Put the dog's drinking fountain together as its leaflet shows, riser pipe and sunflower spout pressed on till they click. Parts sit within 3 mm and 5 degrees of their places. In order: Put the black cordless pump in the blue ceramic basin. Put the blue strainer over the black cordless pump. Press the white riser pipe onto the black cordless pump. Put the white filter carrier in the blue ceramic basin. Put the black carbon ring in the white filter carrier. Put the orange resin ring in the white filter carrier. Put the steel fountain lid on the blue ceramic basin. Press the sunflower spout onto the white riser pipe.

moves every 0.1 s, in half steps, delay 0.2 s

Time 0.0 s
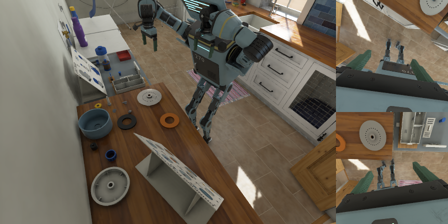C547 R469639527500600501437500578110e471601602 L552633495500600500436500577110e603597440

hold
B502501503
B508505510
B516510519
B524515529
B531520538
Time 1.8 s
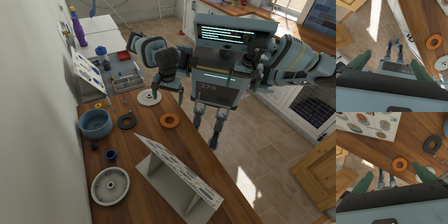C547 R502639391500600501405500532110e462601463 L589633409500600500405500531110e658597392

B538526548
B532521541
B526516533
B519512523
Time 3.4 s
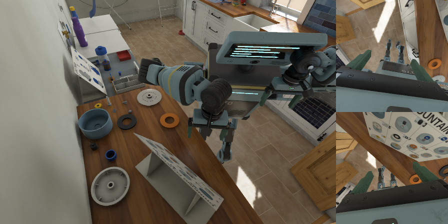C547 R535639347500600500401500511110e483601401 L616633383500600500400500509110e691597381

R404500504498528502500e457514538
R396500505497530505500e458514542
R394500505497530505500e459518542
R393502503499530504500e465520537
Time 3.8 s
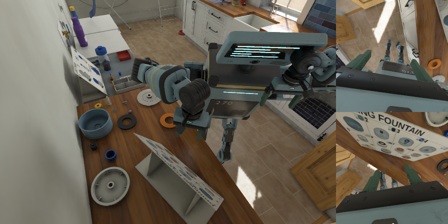C547 R516639347498600499404498529066e474604407 L616633383500600500400500509110e691596381

R393500503499532504500e470520532
R393498503497532505500e472520532
R393500503497532505500e476518528
R394502505497532505500e479516525
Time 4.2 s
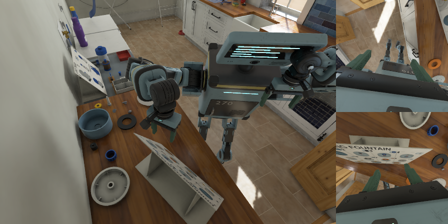C547 R492639348495600498414496551066e466608416 L616633383500600500400500509110e691597381

R394508507499532504500e481518523
R397518513499532504500e479524523
R400526518497532505500e478526527
R404540524497532505500
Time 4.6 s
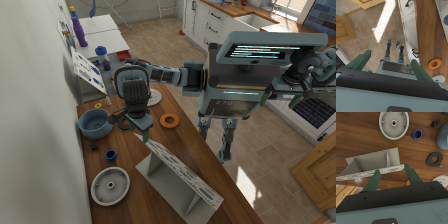C547 R468640350492600498430495571066e461612422 L616633383500600500400500509110e691597381

R411550529497532505500e472548530
R418558534497532505500
R420562536497532505500
R422562535499532504500
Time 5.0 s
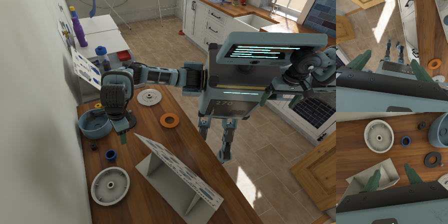C547 R447650356488599498450495586066e456620428 L616633383500600500400500509110e691597381

R424564537499532504500
R424564535497530505500
R422564537497530505500
R422564537499532504500
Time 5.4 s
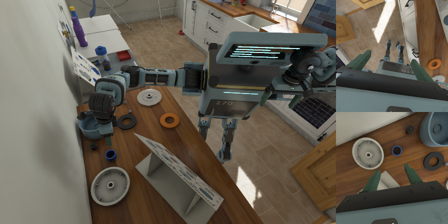C547 R430664364485599500472496596066e451631436 L616633383500600500400500509110e691597381

R422564537499532504500
R422564535497532505500
R424564535497530505500
R426562537497530505500
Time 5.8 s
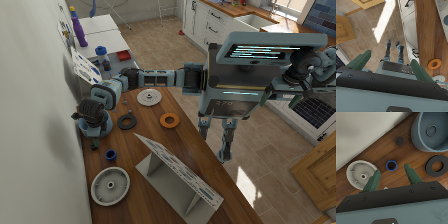C547 R413678372482598502496497600066e449638442 L616633383500600500400500509110e691597381

R430558534496528503500
R441548527498524502500
R456536520499518504500
R477518511
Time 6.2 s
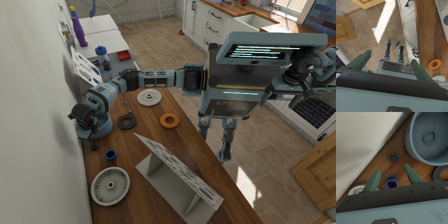C547 R397692380481598504519499598066e449642443 L616633383500600500400500509110e691597381

R492504503500502500500
hold
hold
hold
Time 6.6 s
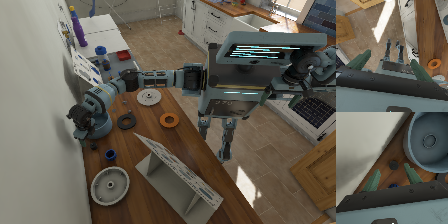C547 R392695382480598505524500597066e449642442 L616633383500600500400500509110e691597381

R501524504
R501546508
R499556508
R499554504
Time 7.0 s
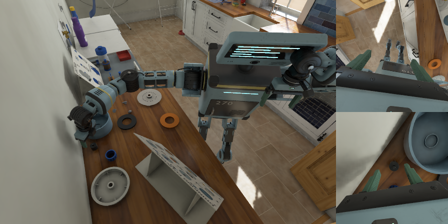C547 R392697382480598505524500597066e449643442 L616633383500600500400500509110e690597381

R500550502
R502540500
R500522500
hold
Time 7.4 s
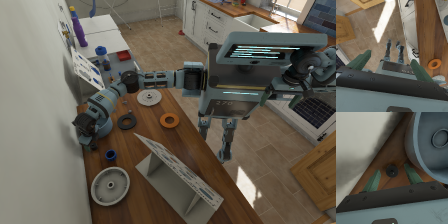C547 R392710384480598506524500597066e449645443 L616633383500600500400500509110e690597381

hold
R500500500500500500460
R500500500500500500460
R500500500500500500460
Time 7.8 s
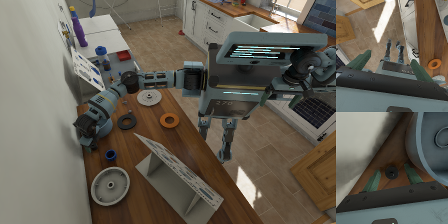C547 R392712384480598505524500597066e449645442 L616633383500600500400500509110e691597381

R500500500500500500460
R500500500500500500465
hold
hold
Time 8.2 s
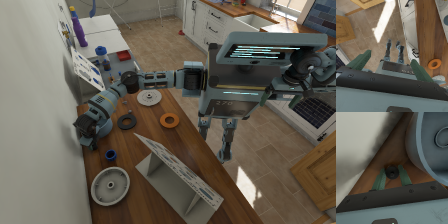C547 R392712384480598505524500597034e449645442 L616633383500600500400500509110e691597381

hold
R500478500
R502454502
R505432505
R510416511
R521408521
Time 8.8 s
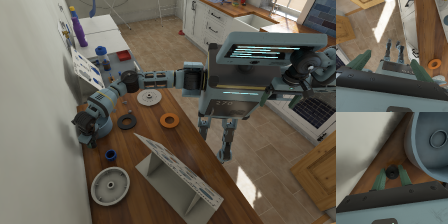C547 R392705384480598505524500597034e448645443 L616633383500600500400500509110e691597381

R531408530
R533410536
R532412538
R519424552
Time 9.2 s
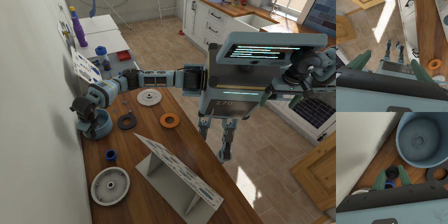C547 R398685389480598505524500597034e448646450 L616633383500600500400500509110e690597381

R504442568
R479482578
R457520581
R446544576
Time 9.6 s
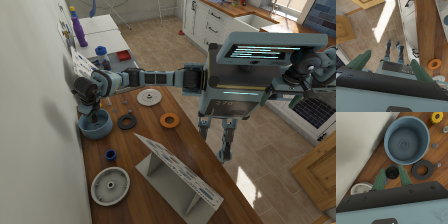C547 R400670401480598504524501597034e449648457 L616633383500600500400500509110e690597381

R447552568500500502500
R461568550
R476584530
R490590512
